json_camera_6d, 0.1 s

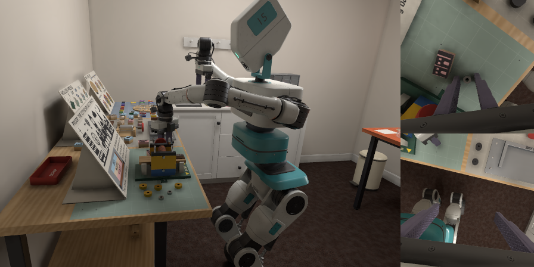R 9 -179 1347, -5 95 31, -29 -31 91, 128. L -159 98 1203, -5 95 31, 58 -22 78, 34. Base. Camera 1327, 5 -95 -31
{"right": {"position": [0.009, -0.179, 1.347], "rotation": [-0.955, 0.042, -0.295, -0.293, -0.308, 0.905], "gripper": 0.128}, "left": {"position": [-0.159, 0.098, 1.203], "rotation": [-0.810, -0.219, 0.544, 0.584, -0.225, 0.780], "gripper": 0.034}, "base": [0.000, 0.000, 0.000]}

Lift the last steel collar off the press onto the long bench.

{"right": {"position": [0.009, -0.179, 1.347], "rotation": [-0.955, 0.042, -0.295, -0.293, -0.308, 0.905], "gripper": 0.128}, "left": {"position": [-0.159, 0.090, 1.201], "rotation": [-0.810, -0.219, 0.544, 0.584, -0.225, 0.780], "gripper": 0.034}, "base": [0.000, 0.000, 0.000]}
